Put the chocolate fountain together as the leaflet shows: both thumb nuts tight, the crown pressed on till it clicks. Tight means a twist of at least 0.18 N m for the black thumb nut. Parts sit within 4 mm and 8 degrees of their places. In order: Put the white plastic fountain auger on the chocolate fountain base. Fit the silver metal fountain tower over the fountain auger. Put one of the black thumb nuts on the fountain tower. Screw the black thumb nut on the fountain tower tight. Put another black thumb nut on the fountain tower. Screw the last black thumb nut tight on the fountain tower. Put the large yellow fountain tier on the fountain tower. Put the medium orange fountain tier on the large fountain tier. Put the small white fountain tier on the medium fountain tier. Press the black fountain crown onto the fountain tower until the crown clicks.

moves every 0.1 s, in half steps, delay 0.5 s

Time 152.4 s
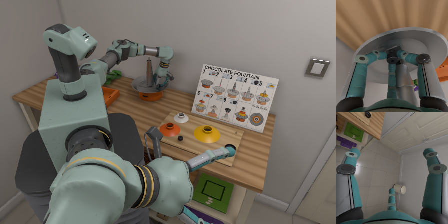C536 R518593319569557544569464438142t500418647i571541647m429541647e444607255 L486681573476597510470503405024t500521647i515488645m484491643e438608538

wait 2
Lt500499500
Li499501500
hold
L499496498500504500500t500493497i496506498m505502499
L499496498497510499500t500485493i486512492m514507494
L499496498490538503500t500479489i478516485m522512487
L498496496482576508500t500486493i485511491m515508492
L500494496473612513500t500487494i488511492m513508493
L498494496469630515500m513507493
L498494496467632516500t500486493i487512491m515508492
L496494497469626515500t500483492i485513490m518508490
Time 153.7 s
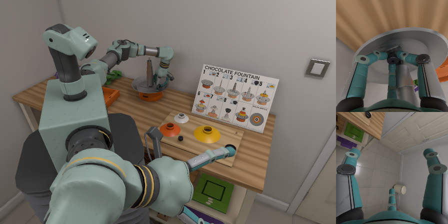C536 R518593319569557544569464438142t500418647i571541647m429541647e444607255 L486681573476597510466502406021t500519645i514489644m485491644e438608538

L496494497476600511500t500486493i489511493m513505493
L496496497486560508500t500484492i487513491m516507492
Lt500482490i485515489m518508490
Lt500480489i482517486m520509488
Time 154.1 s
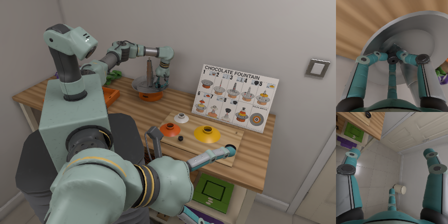C536 R518593319569557544569464438142t500418647i571541647m429541647e444607255 L487681573477597510418486445020t500520646i512488644m485493643e437611538

Li482517487
hold
L496494497500494500500t500490495i491509494m510505495
L496494497502488499500t500501500i499500500m500500501
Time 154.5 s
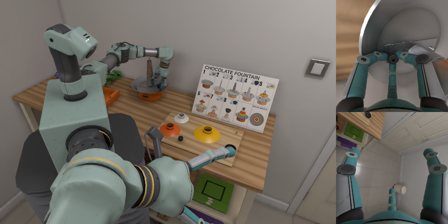C536 R518593319569557544569464438142t500418647i571541647m429541647e444607255 L487681572477597510403477497020t500520646i512488644m485493643e437612538

L496496497510460497500i501500500m499500500
L496496497519422494500e509486500
L497498499528386489500
L497498499532368487500
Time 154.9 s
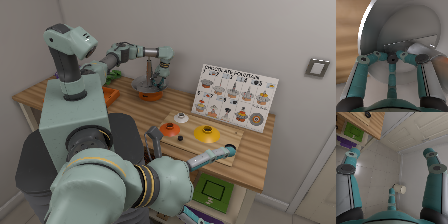C536 R518593319569557544569464438142t500418647i571541647m429541647e444607255 L487681572477597510403477498019t500520646i512488644m485493642e437612538

L497498499533368484500
L497496499531374485500m502503499
L497496499525402488500i498500500
L496496497515440494500i498500499m503504498
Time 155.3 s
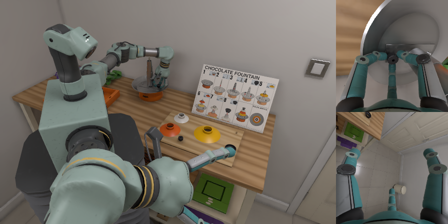C536 R518593319569557544569464438142t500418647i571541647m429541647e444607255 L487681572476597510410482461024t500521646i514487644m483491643e437610538

Li497500499m503504498
Lm503504498
Li497501499
Lm504505498
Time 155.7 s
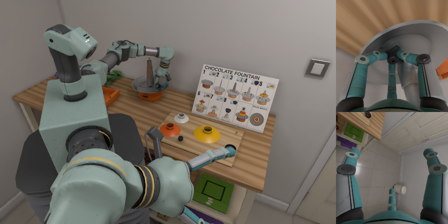C536 R518593319569557544569464438142t500418647i571541647m429541647e444607255 L486681573476597510460500409024t500521646i515487644m483491644e438609538

L499496498499504498500t500496499i500505500m501500501
L499496498497512499500t500488495i491511495m511505496
L499498498490538503500t500480490i481516487m520511488
L498498496482578508500t500485493i485512491m515509492
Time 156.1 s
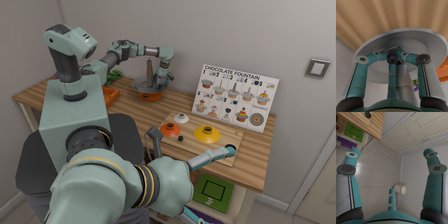C536 R518593319569557544569464438142t500418647i571541647m429541647e444607255 L486681573476597510470503405023t500521646i513486644m483491643e438608538

L500498496473612513500i486512491
L498496496469630515500t500487494i488511493m513507493
L498496496467632516500t500485493i486514491m516508491e504508500
L496496497469626515500t500482491i485515489m519509489
L496496497476600511500t500480489i482516487m521510487
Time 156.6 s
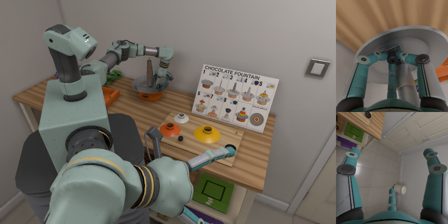C536 R518593319569557544569464438142t500418647i571541647m429541647e444607255 L486681573477597510452498412020t500519646i512488644m485492644e437609538

L496496497486560508500i483516487
Lm520509488
Lm520508489
hold
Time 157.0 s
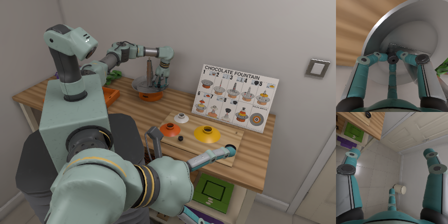C536 R518593319569557544569464438142t500418647i571541647m429541647e444607255 L487681572477597510406480471020t500520646i511488644m485493643e437611538

hold
L495496498503492501500t500489495i491509495m510504495
L496496500506478499500t500501500i499500500m500501500
L496496500513442495500t500502500i501499500m499500500
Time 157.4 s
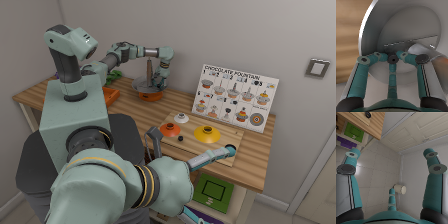C536 R518593319569557544569464438142t500418647i571541647m429541647e444607255 L487681572477597510403477498019t500520646i511488643m485494642e437612538

L496496500522404490500t500502500i502499500m498499500
L496498500530376488500
L497498499533366486500
L497498499532370487500i499500499
L499498498529384486500m501501500e505486497
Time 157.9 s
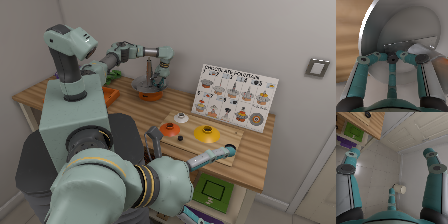C536 R518593319569557544569464438142t500418647i571541647m429541647e444607255 L487681572477597511403478491022t500521647i512487644m484493643e437611538

L499496498520420491500
hold
Lm502502499
hold
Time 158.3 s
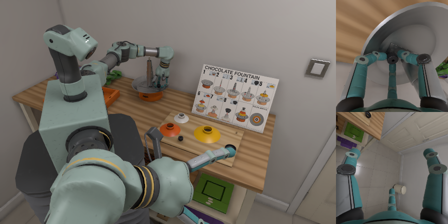C536 R518593319569557544569464438142t500418647i571541647m429541647e444607255 L486681573476597510432491428026t500522646i514486644m482491643e437610538

hold
L496498497497508499500t500496500i505504503m496497503
L496498497494520501500t500495500i504504503m495496503
L496498497485558506500
